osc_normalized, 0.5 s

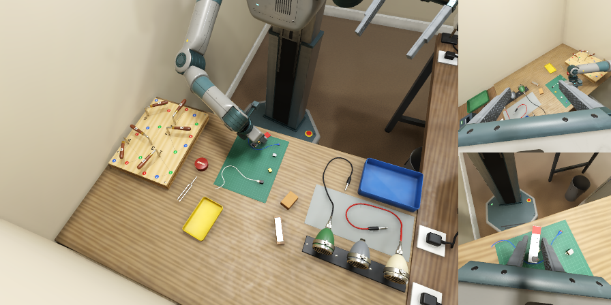R 435 138 21, -45 14 -88, 30 95 0, 36. L 365 433 568, 75 -17 -64, -29 -95 -8, 128. Camera 1049 487 1056, -40 -35 -85, -56 83 -8

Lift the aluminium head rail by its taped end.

[0.001, 0.001, -0.010, -0.003, 0.004, 0.000, 1.00, 0.000, 0.000, 0.000, 0.000, 0.000, 0.000, -1.00]
